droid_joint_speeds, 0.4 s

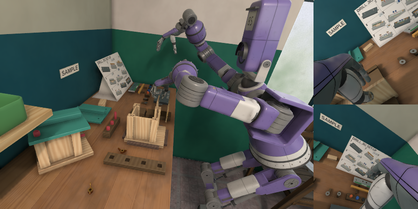R joints 152 54 -69 90 -103 109 -135, 527 -303 365, 0 0 -100, 97 -26 0, 96, tips 15 -12 123, 21 106 124, 4 106 125, -13 107 122. L joints 134 6 -89 98 60 -92 91, 528 -108 134, 6 0 -100, -100 0 -6, 22, tips 15 -28 125, 23 -65 126, 7 -65 125, -10 -40 66. Torso joints 309. Base. Camera 472 753 516, 6 -89 -45, -99 -12 11

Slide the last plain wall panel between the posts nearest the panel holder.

[0.00, 0.00, 0.00, 0.00, 0.00, 0.00, 0.00, 0.00, 0.000, 0.000, 0.000, 0.000, 0.000, 0.000, 0.000, 0.000, 0.000, 0.000, 0.000, 0.000, -0.08, 0.00, -0.07, 0.02, -0.10, 0.04, 0.02, 0.92, 0.000, -0.018, 0.000, 0.000, 0.023, 0.000, 0.000, 0.019, 0.000, 0.000, 0.000, 0.000, 0.000, 0.000, 0.000, 0.000]
